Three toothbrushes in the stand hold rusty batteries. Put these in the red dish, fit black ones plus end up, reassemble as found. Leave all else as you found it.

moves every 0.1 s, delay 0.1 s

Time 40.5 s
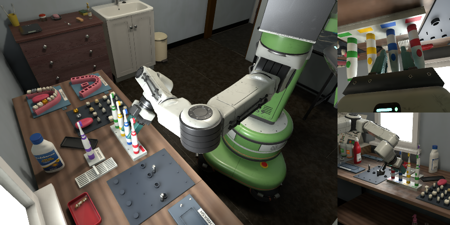C543 R459659386443571458559500419038e520594336

hold
hold
R500500500500500500462
hold
hold
hold
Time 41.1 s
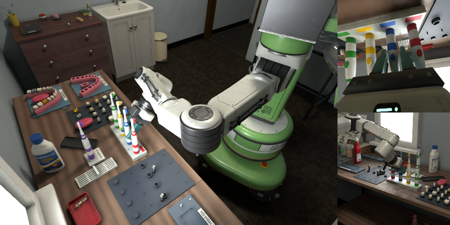C543 R459659386443571458559500419030e520594335

hold
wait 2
R500498501
R499497501499500499500
R498498503495500496500
R497501505492500494500
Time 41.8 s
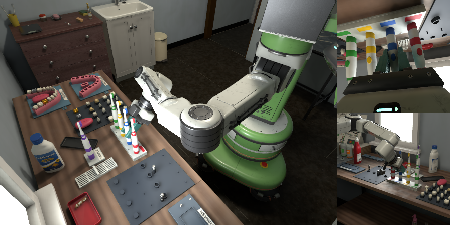C543 R459658386444571458559499419024e520594336

R497501506490500493500
R497501505491500494500
R498502504494501495500
R498501503
R499497502
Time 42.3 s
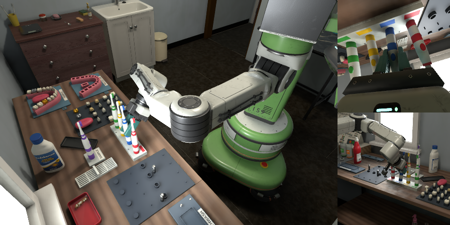C543 R458659387450570449559485421024e514593343

R499492501498501498500e498491503
R501487499502501502500e505489495
R504489495508500506500
R505491494510500508500
R503492496509500507500
